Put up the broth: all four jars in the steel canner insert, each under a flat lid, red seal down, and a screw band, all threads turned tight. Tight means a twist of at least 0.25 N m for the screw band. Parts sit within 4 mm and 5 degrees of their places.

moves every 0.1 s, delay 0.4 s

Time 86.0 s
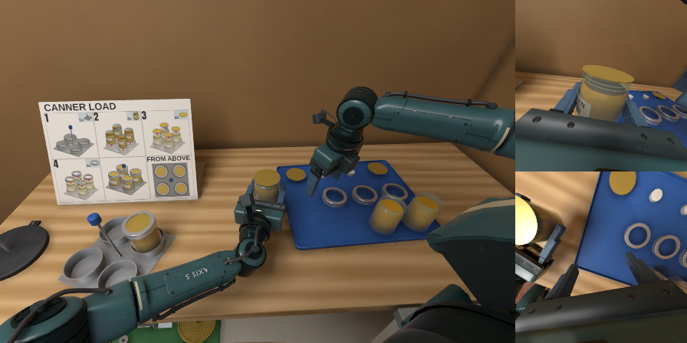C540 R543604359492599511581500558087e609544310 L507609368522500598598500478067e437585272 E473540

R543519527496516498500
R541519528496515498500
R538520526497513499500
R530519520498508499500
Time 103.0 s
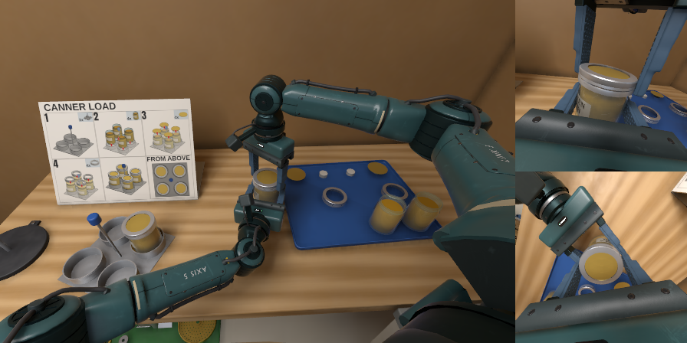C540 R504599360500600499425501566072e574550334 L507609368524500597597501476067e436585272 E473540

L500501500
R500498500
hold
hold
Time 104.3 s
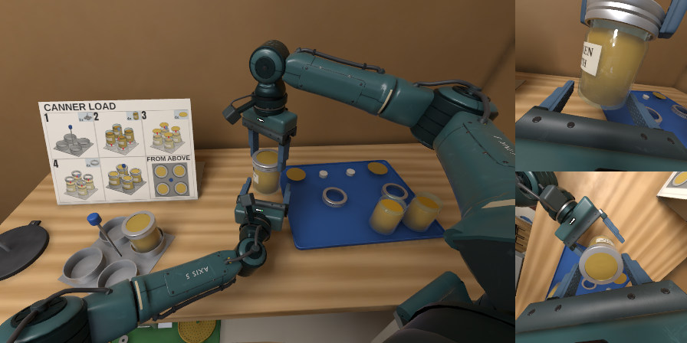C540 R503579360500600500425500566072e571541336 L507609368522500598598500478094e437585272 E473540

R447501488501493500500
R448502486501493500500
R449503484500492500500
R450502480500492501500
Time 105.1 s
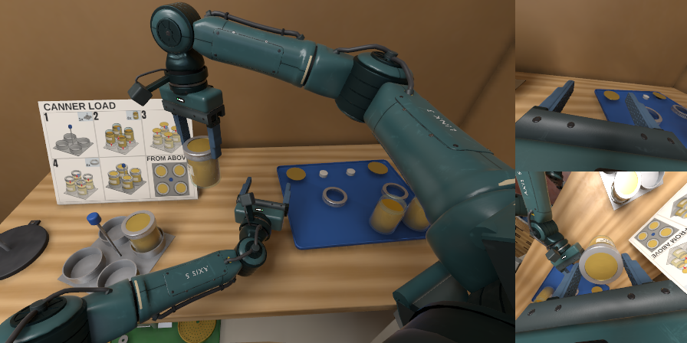C540 R464571350501600500413501549072e534534338 L507609368521500598598500479094e437585272 E473540

R461502463500492500500
R463505462500492501500
R465510462500493501500
R468519465500493500500
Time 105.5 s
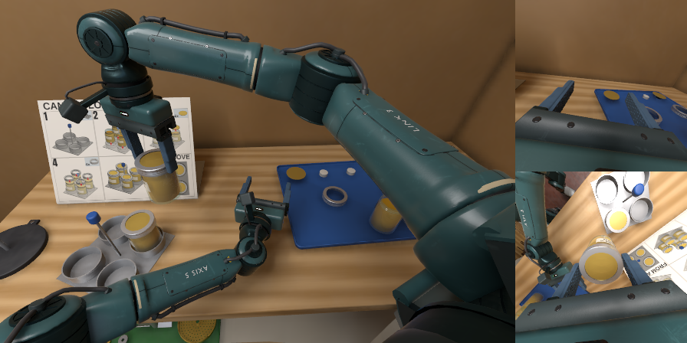C540 R445572337501600500408501538072e516532332 L507608368522500598598500478094e437585272 E473540

R472529469500494500500e473511482
R480539478500494500500e482517487
R488544486500495500500e491520492
R495541494500496500500
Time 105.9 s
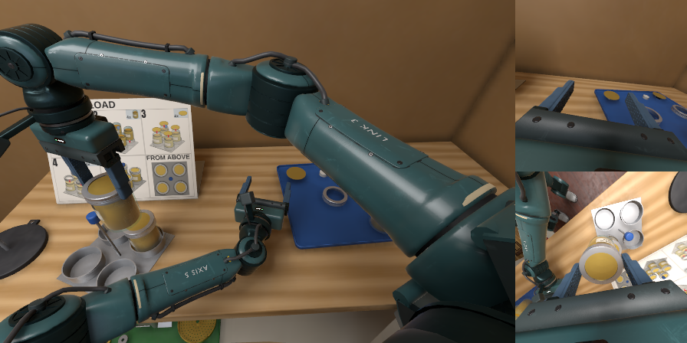C540 R429575321500600500404500528072e502535324 L507608368522500598598500478094e437585272 E473540

R498530498
R500515499
hold
hold
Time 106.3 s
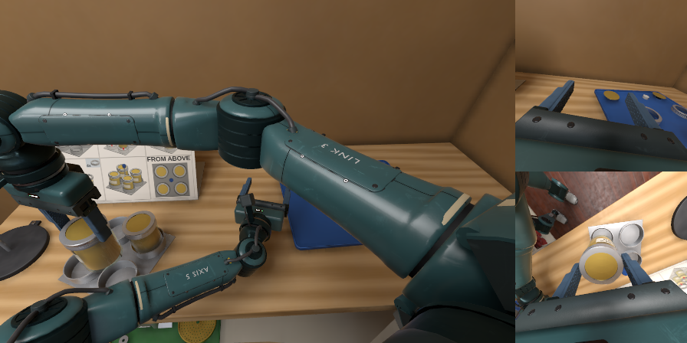C540 R421593313501600500402500520072e496543320 L507609368522500598598500478094e437585272 E473540

hold
hold
hold
hold
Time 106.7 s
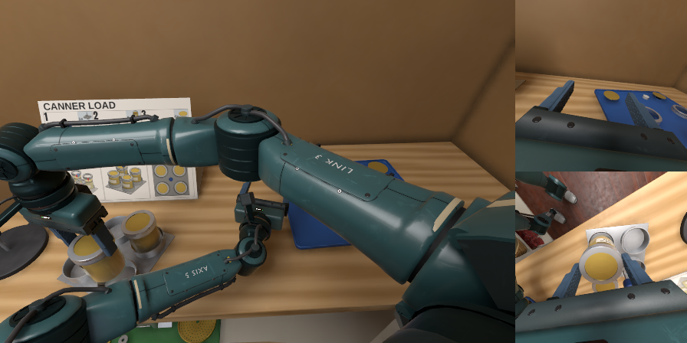C540 R421599313500600500402500519072e496545319 L507608368522500598598500478094e437585272 E473540

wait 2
R500511499
R500522499500500501500
R500525499
R500520500
R500515499
R500512499
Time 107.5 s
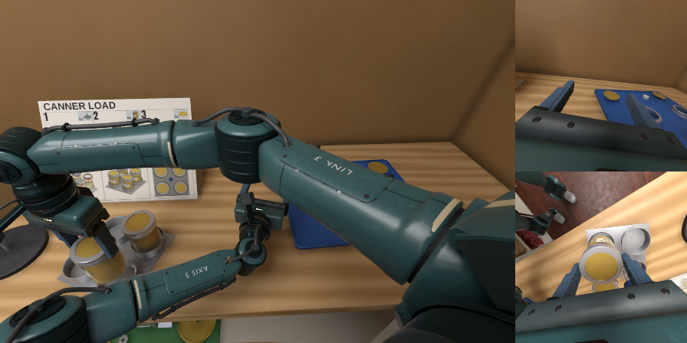C540 R421604312500600500402500519072e497548319 L507608368522500598598500478094e437585272 E473540

R499510499
R500507499
R500503499
hold
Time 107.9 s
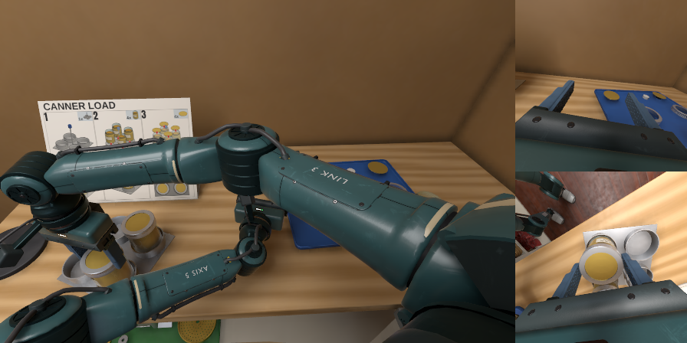C540 R421611313500600500402500519072e496552319 L507608368522500598598500478094e437585272 E473540

hold
R500500500500500500512
hold
hold
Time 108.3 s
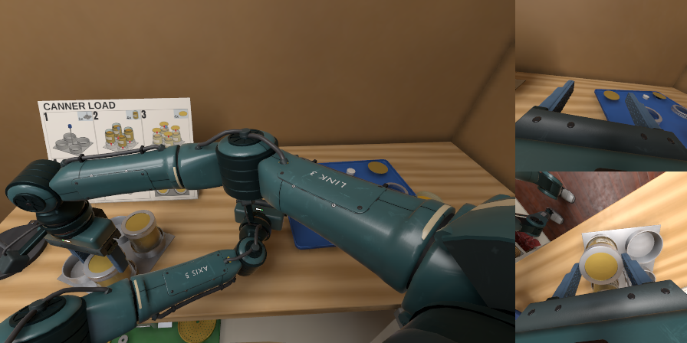C540 R421614313500600500402500519072e496554318 L507608368522500598598500478094e437585272 E473540

hold
hold
hold
R500483500500500500496
R501466502500498500500e502479505
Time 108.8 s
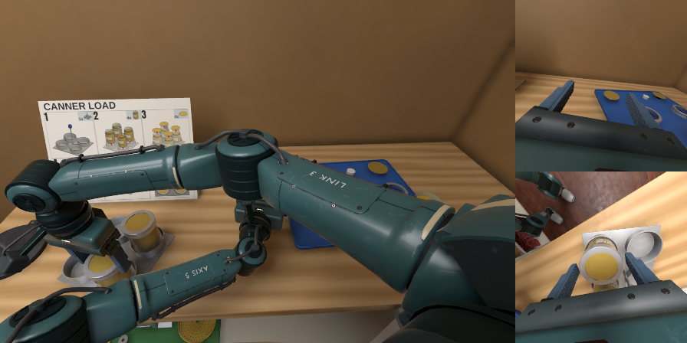C540 R421614313500600500402500519084e496554318 L507608368522500598598500478094e437585272 E473540

R511460509499490500500
R524467516499482500500
R535479525500477500500
R543490530500474500500
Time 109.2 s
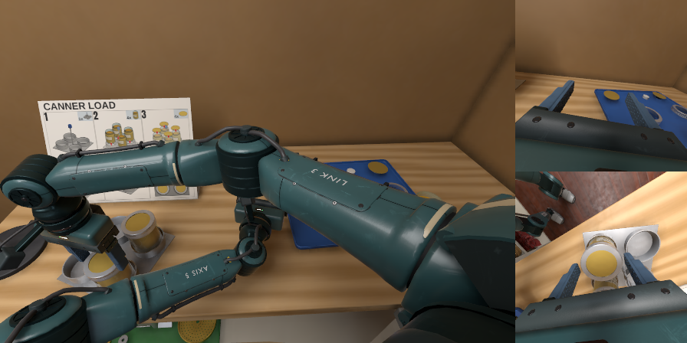C540 R421607313500600500402500518080e497550319 L507608368522500598598500478094e437585272 E473540

R546497532500472500500
R547500532499471500500e546499521
R547501532499469500500e545498517
R546501532500468500500e545498513
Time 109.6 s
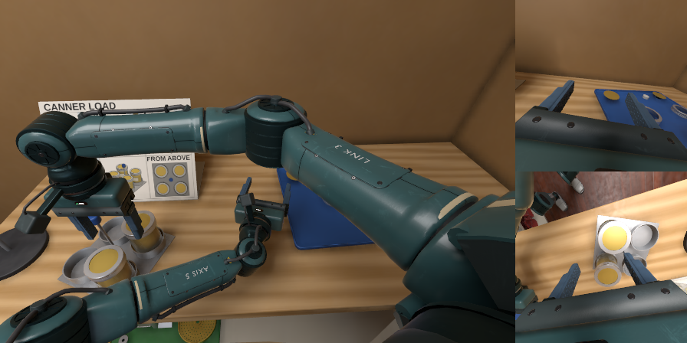C540 R435597322500600500401500486080e510545329 L507609368522500598598500478094e437585272 E473540

R546501532500466500500e545498510 Le500501500
R547500532500465500500
R547500532500464500500
R546499531500463500500
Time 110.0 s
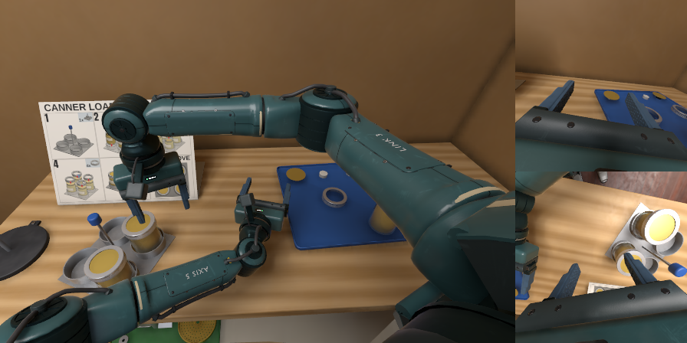C540 R454598336499600500417499445080e531546337 L507610368522500598598500478094e437585272 E473540

R547501529500462500500
R549500528500461500500
R551500523500461500500e542496494
R553500518500461500500e544494491
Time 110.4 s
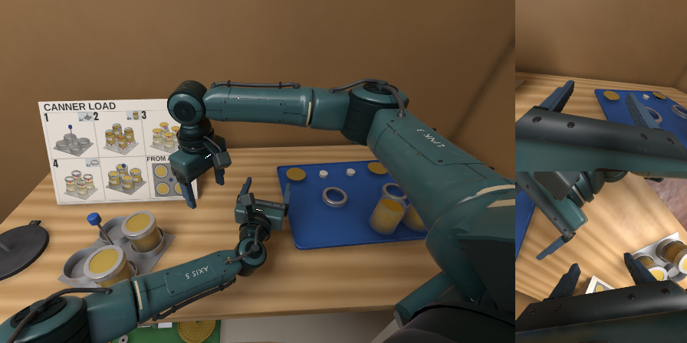C540 R474597350499600500456499410080e549545339 L507609368522500598598500478094e437585272 E473540

R555500512501461500500
R556500507501461500500
R556499501500462500500
R556499496500463499500
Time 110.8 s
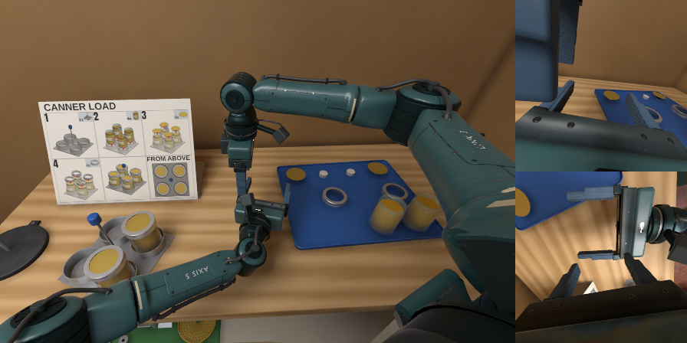C540 R495597360499600499511499401080e568544337 L507609368522500598598500478094e437585272 E473540

R556500493500463499500
R555500493499463500500
R555499493499465500500
R556499492500466500500
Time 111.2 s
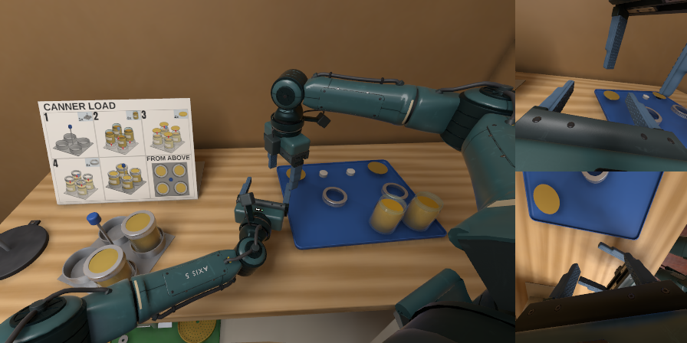C540 R519597361500600500562500422080e588543328 L507609368522500598598500478094e437585272 E473540

R556500492500467500500
R556500492500468500500
R556500492499470500500
R556501492499472500500
